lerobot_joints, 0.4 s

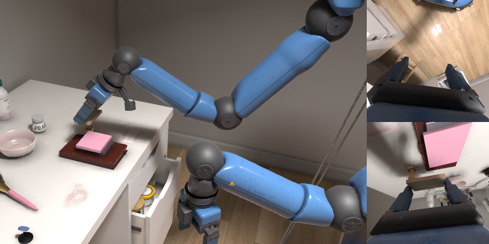R joints 27 33 91 -10 -90 15, 626 -540 108, 41 -41 -82, 71 71 0, 81. L joints -30 31 84 0 -115 30, 531 -45 17, 0 0 -100, 0 100 0, 94. Torso joints 532. Camera 889 472 700, -43 -74 -51, -88 47 6
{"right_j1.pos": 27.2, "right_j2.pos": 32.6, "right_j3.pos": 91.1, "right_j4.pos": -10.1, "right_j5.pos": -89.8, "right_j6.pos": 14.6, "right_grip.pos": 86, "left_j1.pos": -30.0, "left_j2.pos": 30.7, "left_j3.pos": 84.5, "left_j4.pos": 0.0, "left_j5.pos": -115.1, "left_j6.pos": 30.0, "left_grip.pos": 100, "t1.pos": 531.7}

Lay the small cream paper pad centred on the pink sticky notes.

{"right_j1.pos": 20.3, "right_j2.pos": 28.6, "right_j3.pos": 95.3, "right_j4.pos": -13.8, "right_j5.pos": -91.4, "right_j6.pos": 20.1, "right_grip.pos": 80, "left_j1.pos": -30.0, "left_j2.pos": 30.7, "left_j3.pos": 84.5, "left_j4.pos": 0.0, "left_j5.pos": -115.1, "left_j6.pos": 30.1, "left_grip.pos": 100, "t1.pos": 531.8}
